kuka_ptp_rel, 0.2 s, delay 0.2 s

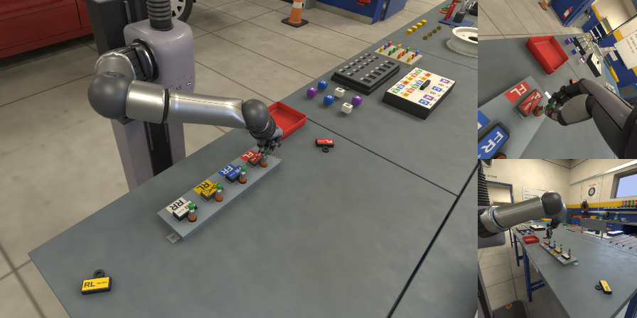R joints 113 35 64 100 135 48 130, 450 22 925, 0 -1 -100, -8 100 -1, 5, tips 13 29 104, 20 48 105, 5 45 105, -8 34 52. Torso joints 715. Base. Camera 852 -548 1524, -49 55 -68, 72 69 4

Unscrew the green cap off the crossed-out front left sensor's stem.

PTP_REL {A1 -2.47, A2 -8.11, A3 2.04, A4 -10.59, A5 -0.45, A6 16.15, A7 -19.20}
GRIP(0.0)
SET_thumb({thumb_x -0.7, thumb_y 2.7, thumb_z -0.9})
SET_index({index_x -0.9, index_y -2.8, index_z -0.1})
SET_ring({ring_x 0.0, ring_y 0.0, ring_z -1.7})
